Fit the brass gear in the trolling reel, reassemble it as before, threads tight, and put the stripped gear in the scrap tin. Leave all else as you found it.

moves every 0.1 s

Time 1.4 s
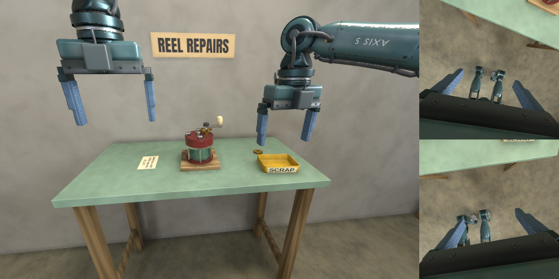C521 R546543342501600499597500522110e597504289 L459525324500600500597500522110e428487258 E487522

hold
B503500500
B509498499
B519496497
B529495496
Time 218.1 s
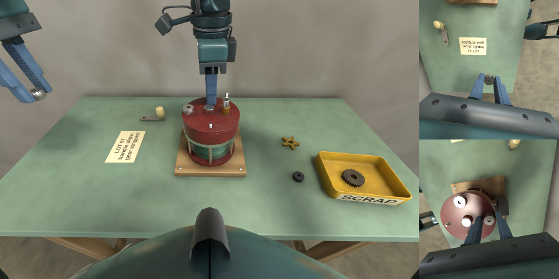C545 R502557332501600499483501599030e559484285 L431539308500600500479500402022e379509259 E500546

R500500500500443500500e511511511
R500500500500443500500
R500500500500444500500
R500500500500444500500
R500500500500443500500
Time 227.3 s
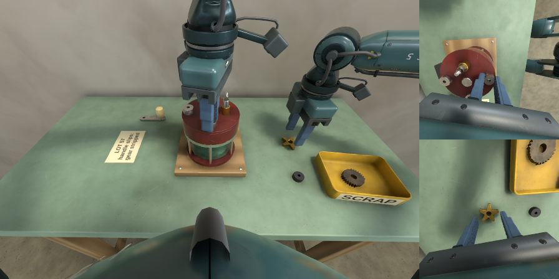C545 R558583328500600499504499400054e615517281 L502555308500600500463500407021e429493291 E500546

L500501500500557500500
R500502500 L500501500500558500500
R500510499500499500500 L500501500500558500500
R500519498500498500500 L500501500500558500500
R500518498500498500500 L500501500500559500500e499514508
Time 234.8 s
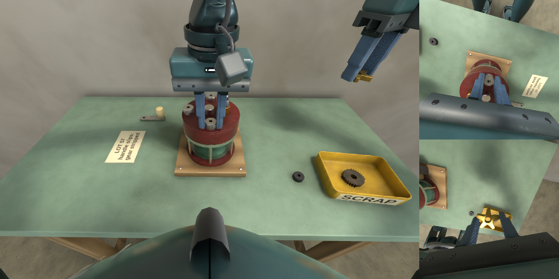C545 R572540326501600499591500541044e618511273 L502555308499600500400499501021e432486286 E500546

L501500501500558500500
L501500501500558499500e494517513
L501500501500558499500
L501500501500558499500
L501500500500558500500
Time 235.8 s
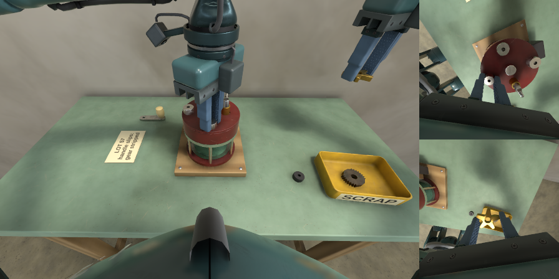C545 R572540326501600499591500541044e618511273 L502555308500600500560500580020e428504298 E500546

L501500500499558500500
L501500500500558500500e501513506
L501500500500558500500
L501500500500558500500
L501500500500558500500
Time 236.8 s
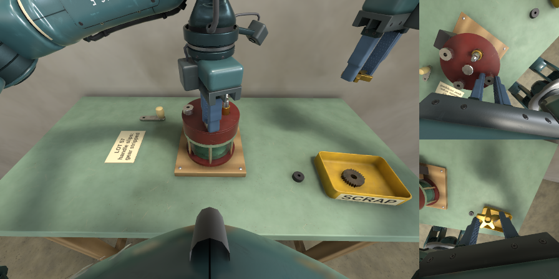C545 R572540326501600499591500541044e618511273 L502555308500600500535500406020e429519304 E500546

hold
hold
L500500500500475500510e499491497
L500500500500451500500
L500500500500442500500
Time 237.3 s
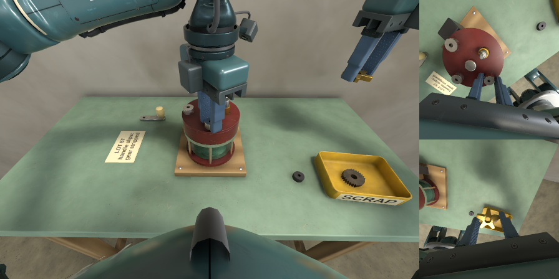C545 R572540326501600499591500541044e618511273 L502555308500600500554500416026e429516303 E500546

L500500500500442500500
L500500500500442500500e498485494
L500500500500442500500
L500499500500441500500
L500500500500441500500
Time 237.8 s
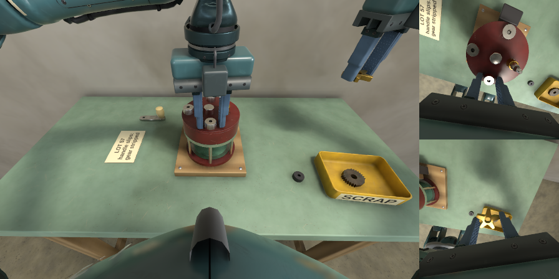C545 R572540326501600499591500541044e618511273 L502555308500600500599500511030e428509301 E500546

L500500500500442499500e498484492
L500500500500442499500
L500500499500442500500
L500500499500442500500
L500500500500442500500e502482490
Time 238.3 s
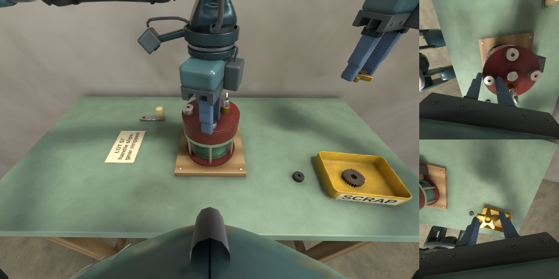C545 R572540326501600499591500541044e618511273 L502556308500600500524500597030e428501296 E500546

L500500500500441500500
L500499500500441500500
L500499500500442500500
L500500500500442500500e505481487
L500500500500441500500
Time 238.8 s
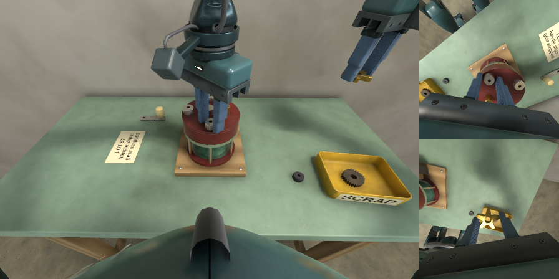C545 R572540326501600499591500541044e618511273 L502556308500600500423500564030e430491290 E500546

L500500500500441500500
L500500500500442500500
L500500500500442500500e510481483
L500500500500442500500
L500499500500442500500
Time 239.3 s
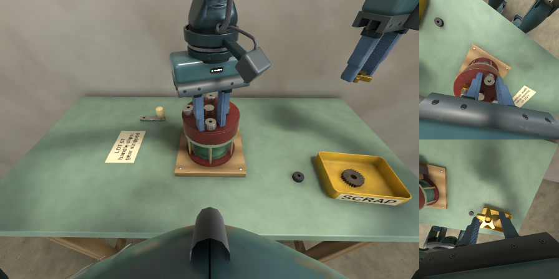C545 R572540326501600499591500541044e618511273 L502556308500600500405500470030e434482282 E500546

L500500500500442500500
L500500500500442500500
L500500500500446500500
L500499500500466500500
hold
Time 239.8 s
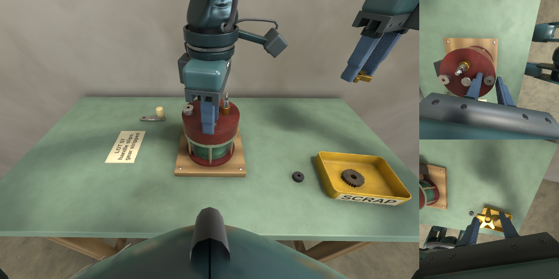C545 R572540326501600499591500541044e618511273 L502556308500600500478500403030e441474273 E500546

L500500500
hold
L500500500500504500470
L500500500500525501500e495505507
L500500500500547501500
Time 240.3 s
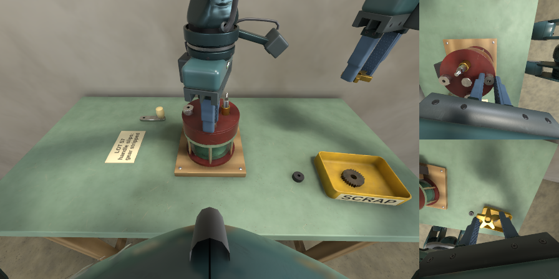C545 R572540326501600499591500541044e618511273 L502556308500600500466500406021e440475274 E500546

L500501500500556500500
L500501500500558500500
L500501500499558500500
L500501500499559500500e489517517
L500501500500559500500
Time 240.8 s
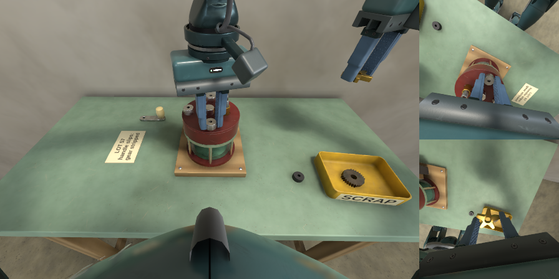C545 R572540326501600499591500541044e618511273 L502556308499600500401499487020e433484284 E500546

L500501500500558500500
L500501500500558500500
L500501500499558500500e494518513
L501501500499559500500
L501501500500559500500
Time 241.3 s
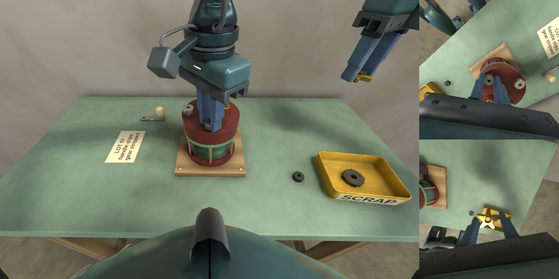C545 R572540326501600499591500541044e618511273 L502556308499600500435500576020e429494292 E500546

L501501500500558500500e497516510
L501501500500558500500
L501501500499559500500
L501501500499559500500e499516509
L501501500499558500500
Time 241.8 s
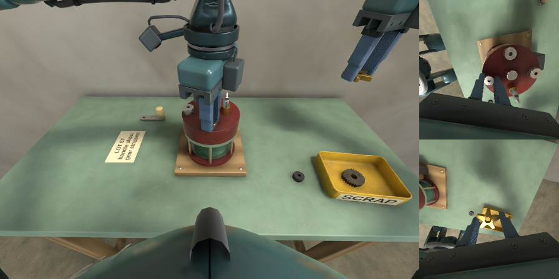C545 R572540326501600499591500541044e618511273 L502555308500600500550500587020e428503298 E500546

L501501500499558500500
L500501499499559500500e500514507
L500501499500559500500
L500501499500558500500
L500501499499559500500
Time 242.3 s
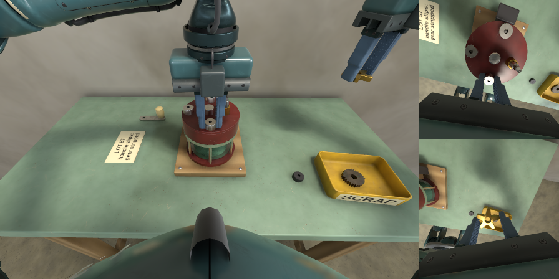C545 R572540326501600499591500541044e618511273 L502556308500600500600500494020e428512301 E500546

L500501499499559500500e502512505
L500501499500558500500
L500502499500558500500
L500502499500555500500
L499502500500534501500
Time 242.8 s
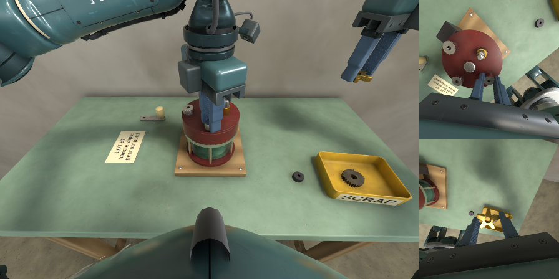C545 R572540326501600499591500541044e618511273 L502556308501600500541500409020e429519304 E500546

L499502500500512501500
hold
hold
L500500500500500500500
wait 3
L499501500500475500510
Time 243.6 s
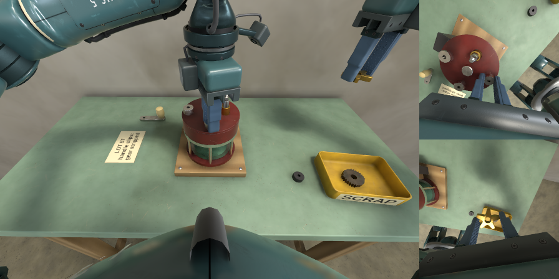C545 R572540326501600499591500541044e618511273 L502556308500600500530500405020e429520304 E500546

L499501500500450500500
L500501500500442500500
L500500500499442500500e498486495
L500500500500441500500
L500500500500441500500
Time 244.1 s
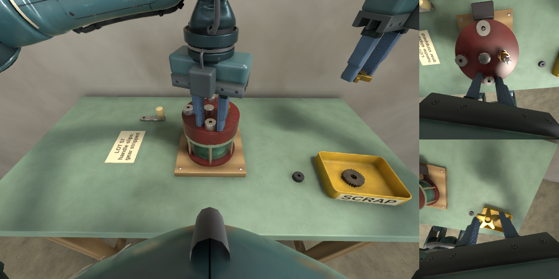C545 R572540326501600499591500541044e618511273 L502556308500600500598500478030e428513302 E500546

L500500500500442500500
L500500500500442500500e498484493
L500499500500441500500
L500499499500442500500
L500500500500442500500
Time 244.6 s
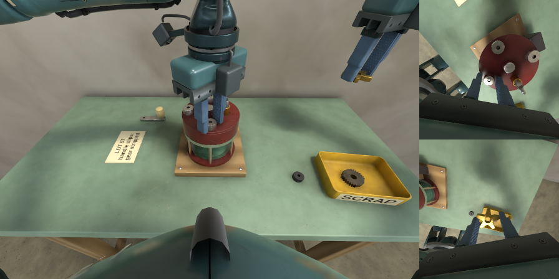C545 R572540326501600499591500541044e618511273 L502556308500600500563501578030e428506299 E500546

L500500500500441500500
L500500500500441500500e500483490
L500500500501442500500
L500500500501442500500
L500500500500442500500
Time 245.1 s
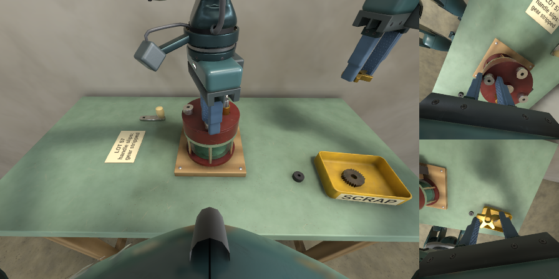C545 R572540326501600499591500541044e618511273 L502556308500600500458500591030e428497294 E500546

L500500500500442500500e504482488
L500500500500445500500
L500500499500466500500
L500500500500489500500
L500500500
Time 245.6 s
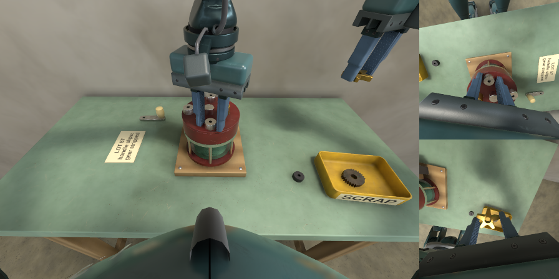C545 R572540326501600499591500541044e618511273 L502556308500600499408500538030e430491290 E500546

hold
hold
hold
L500500500500524500482
L500500500500548500500
L500500501500557500500e496515511
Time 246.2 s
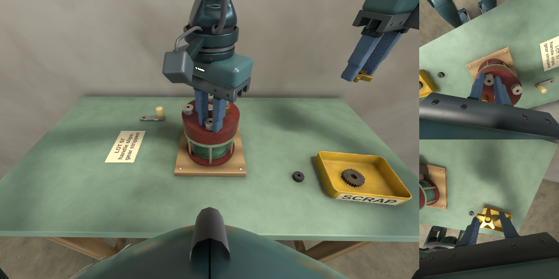C545 R572540326501600499591500541044e618511273 L502556308500600500427500568022e429494292 E500546

L500500500500558500500
L500500500500558499500
L500500500500557499500
L500500500500557500500e499514508
L500500500500557500500
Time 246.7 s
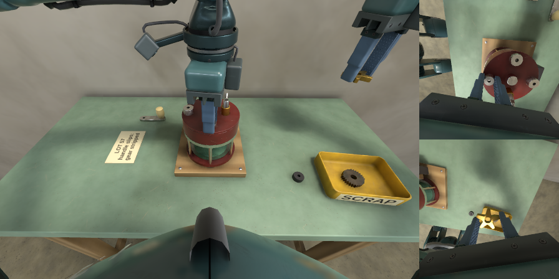C545 R572540326501600499591500541044e618511273 L502556308500600500517500599022e428503297 E500546

L500500500500558500500
L500500500500558500500
L500500500500558500500e501512505
L500500500500558500500
L500500500500558500500
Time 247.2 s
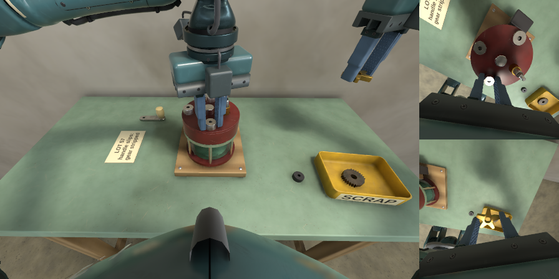C545 R572540326501600499591500541044e618511273 L502556308500600500598500520022e428511301 E500546

L500500499500558500500
L500500499500558500500e503512505
L500500500500555501500
L500501500500535500500
hold
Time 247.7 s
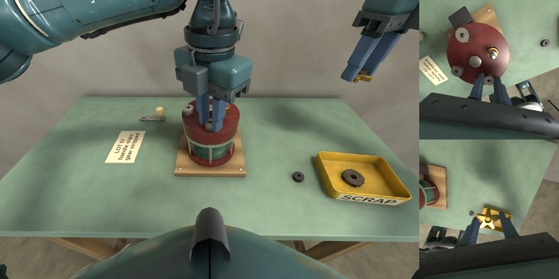C545 R572540326501600499591500541044e618511273 L502556308500600500574500432022e429518304 E500546

L500501500500502500500
hold
L500501500500502500500
L500501500500515500500
L500501500500527500500
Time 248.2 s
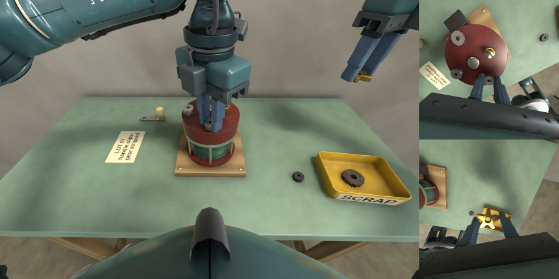C545 R572540326501600499591500541044e618511273 L502556308500600500565500424021e429518304 E500546

L500501500500520500500
L500500500500507500500
hold
hold
L500500500500501500513
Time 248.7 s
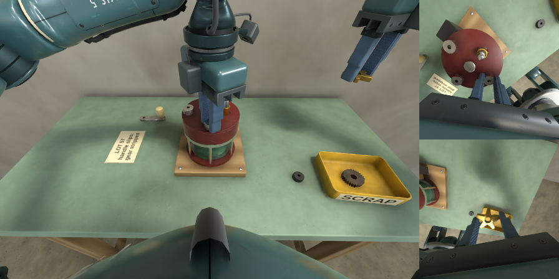C545 R572540326501600499591500541044e618511273 L502556308500600500551500414021e429520304 E500546

hold
hold
hold
hold
hold
L500493500e500492498
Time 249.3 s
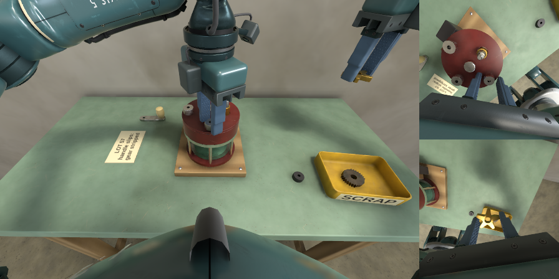C545 R572540326501600499591500541044e618511273 L502556308500600500550500414034e429520304 E500546

L500481500e500478493
R491496499500498500500 L493474505500493500500e495474490
R476489498500495500500 L482474516500480500500e487477488
R457486497500491500500 L470480527500466500500e478478485
R442490495500488500500 L461489535500454500500e473485484
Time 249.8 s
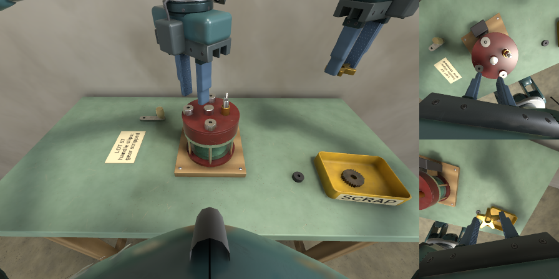C545 R559536325501600499587500550043e613507277 L493544317500600500579500439034e424508299 E500546

R434495495500486500500 L455496540500446500500e473494487
R431498495500486500500 L454502542500444500500e476500490
R432501494500486501500 L455507541500445500500e480503493
R432505494500486501500 L455512540500445500500e483506495
R439509495500488501500 L456518540500445501500e487508497
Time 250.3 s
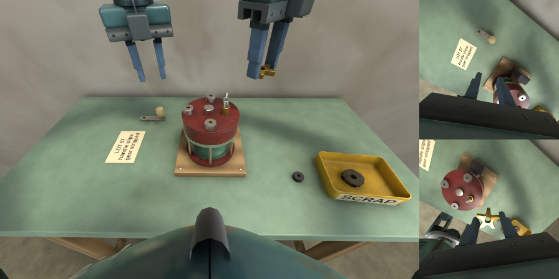C545 R521537321501600499570500571043e590500291 L468547340500600499592500539034e411508293 E500546

R451514497500490501500 L458525538500445501500e489511499
R469516498500493501500 L463533534501444501500e490512500
R487516499 L469541529501444500500
R498511500 L477544522501450500500
L486543513501461500500
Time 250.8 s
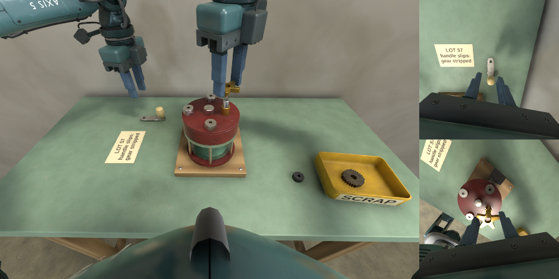C545 R510544320500600499564501577044e580501296 L450568355500600500516500599034e406515294 E500546

L494533505501475500500
R500500500 L499520501500489500500
L500509500
hold
hold
hold
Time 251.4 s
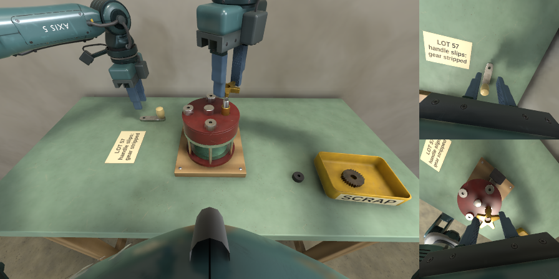C545 R510544321500600499564500577044e580501296 L449576356500600500501500600034e405520295 E500546

hold
R500508500
R500515500
R501515500
R500510500
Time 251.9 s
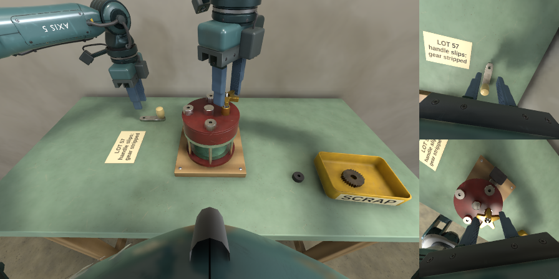C545 R510549320500600499564501577044e581503297 L449576356500600500501500600034e405520295 E500546

R500505500
hold
hold
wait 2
R500504500 L501513500
R500508500500504500500 L501525500500499500500
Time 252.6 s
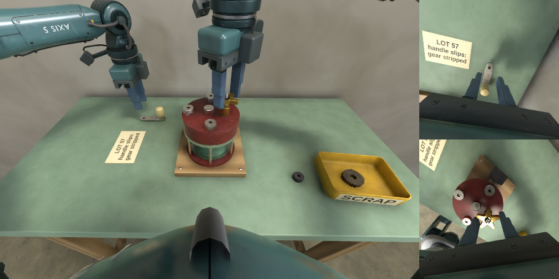C545 R510551321500600499564500577044e581504297 L449578356500600500501500600034e405521295 E500546

R500507500500525500500 L500530500
R501502499501547500500e500488493 L500527500
R501501499500556500500 L500520500
R501501499500559500500e498485491 L500512500
R500501499500559499500 L500505500
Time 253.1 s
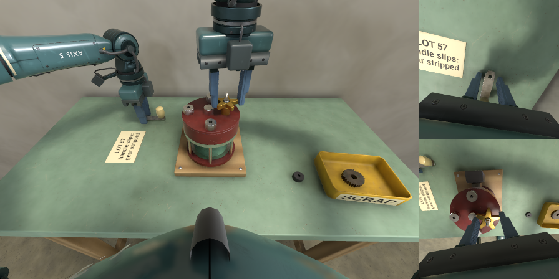C545 R511552320500600499600500506044e581499294 L450590356500600500500500600034e405526296 E500546

R500501499500558499500e496484491
R500501499500558500500
R500501499500559500500e494484489
R500501499500559499500
R499501500500558499500
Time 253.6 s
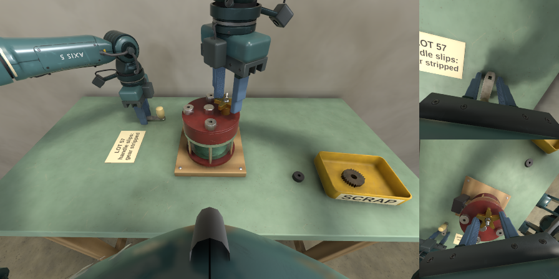C545 R510552319500600499549499413044e579490289 L450591356500600500500500600034e405526296 E500546

R499501500500558500500e491483488
R499501500500559500500
R499501500500559499500
R499501500500558500500e486484486
R500501501500558500500
